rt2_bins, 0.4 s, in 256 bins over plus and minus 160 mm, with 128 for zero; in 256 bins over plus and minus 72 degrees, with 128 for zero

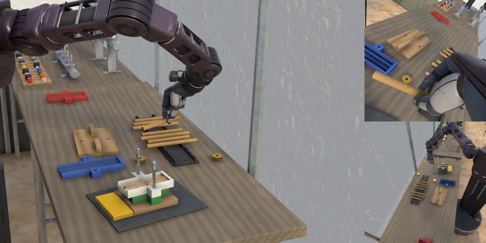R 192 -470 168, -17 19 -97, 74 67 0, 1, tips 13 30 104, 14 49 105, 6 38 52, -8 35 47, -18 35 43. Base. Camera -1125 -852 676, 91 24 -35, 26 -97 2

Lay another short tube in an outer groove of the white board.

0 56 135 126 124 124 132 255 128 128 128 128 128 128 128 128 128 128 128 128 128 128 128 128 128 128
